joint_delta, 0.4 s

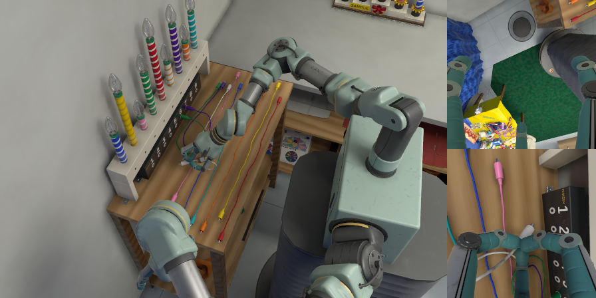R joints 79 44 -100 116 54 -66 145, 560 -133 68, 60 25 -76, 69 -64 33, 2, tips 0 -10 132, 6 3 129, -8 6 132. L joints 138 58 -111 107 -107 128 -88, 400 332 363, 0 0 -100, 0 -100 0, 142, tips 0 82 147, 71 -41 147, -71 -41 147. Torso joints 327. Base. Camera 192 618 1303, 18 -55 -82, -96 -27 -3

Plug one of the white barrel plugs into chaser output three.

R397456591395453315731498t500506496i495497497m508494494 B500500500
